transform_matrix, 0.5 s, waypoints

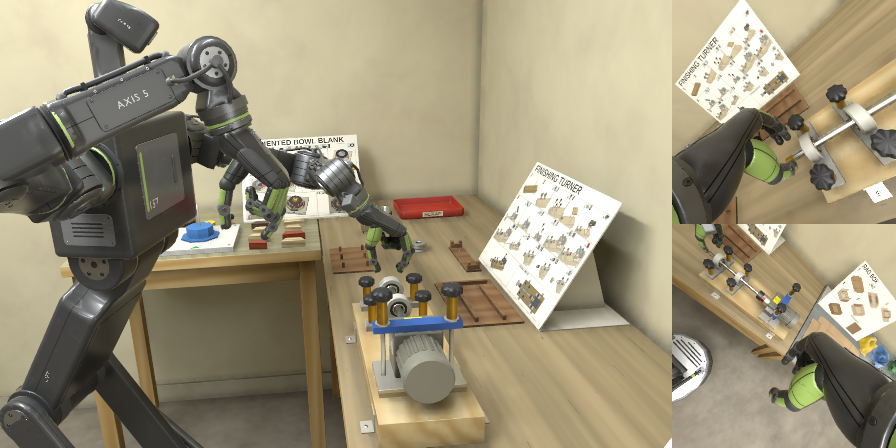R 386 -301 1168, -33 -10 -94, 90 27 -34, 26, tips 15 18 124, 15 75 126, 7 44 74, -10 40 66, -22 39 60. L 532 118 949, -1 2 -100, -96 -27 1, 32, tips 15 -24 125, 23 -70 125, 7 -71 125, -10 -40 65, -21 -39 60. Base. Camera 677 -1043 1407, -21 93 -29, 98 20 -5
right matrix: -0.290 0.900 -0.327 0.386 0.957 0.272 -0.101 -0.301 -0.002 -0.342 -0.940 1.168; gripper: 0.026; thumb: 0.015 0.018 0.124; index: 0.015 0.075 0.126; middle: 0.007 0.044 0.074; ring: -0.010 0.040 0.066; little: -0.022 0.039 0.060
left matrix: 0.269 -0.963 -0.015 0.532 -0.963 -0.269 0.019 0.118 -0.022 0.009 -1.000 0.949; gripper: 0.032; thumb: 0.015 -0.024 0.125; index: 0.023 -0.070 0.125; middle: 0.007 -0.071 0.125; ring: -0.010 -0.040 0.065; little: -0.021 -0.039 0.060
base: 0.000 0.000 0.000

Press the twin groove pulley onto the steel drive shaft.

right matrix: -0.290 0.899 -0.327 0.386 0.957 0.272 -0.102 -0.301 -0.003 -0.342 -0.940 1.168; thumb: 0.015 0.019 0.124; middle: 0.007 0.044 0.073; ring: -0.010 0.040 0.065; little: -0.021 0.039 0.060
left matrix: 0.269 -0.963 -0.015 0.532 -0.963 -0.269 0.018 0.118 -0.021 0.009 -1.000 0.949; gripper: 0.066; thumb: 0.015 0.011 0.123; index: 0.018 -0.106 0.124; middle: 0.006 -0.043 0.077; ring: -0.010 -0.040 0.066
